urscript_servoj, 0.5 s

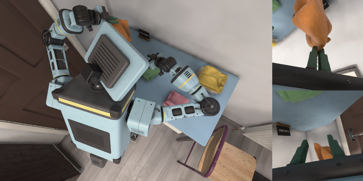R joints 114 71 -71 131 99 -40 -3, 469 -148 1000, 39 78 -49, -89 46 2, 49. L joints 148 31 -68 103 83 -80 6, 534 47 1220, 68 -43 -60, 74 44 52, 5. Torso joints 321. Base. Camera -52 -324 1746, 34 21 -92, 30 -95 -10
servoj([1.9974, 1.2404, -1.2359, 2.2950, 1.7310, -0.6927, -0.0465]) # right
rq_move(142) # right
servoj([2.5864, 0.5421, -1.1845, 1.8031, 1.4460, -1.4005, 0.0988]) # left
rq_move(243) # left
set_torso([0.321])
set_base([0.000, 0.000, 0.0000])

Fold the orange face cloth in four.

servoj([1.8408, 1.2650, -1.1445, 2.2056, 2.1332, -0.6233, -0.5435]) # right
rq_move(149) # right
servoj([2.4753, 0.5611, -1.0584, 1.7382, 1.6610, -1.3154, -0.3072]) # left
rq_move(242) # left
set_base([0.000, 0.000, 0.0002])
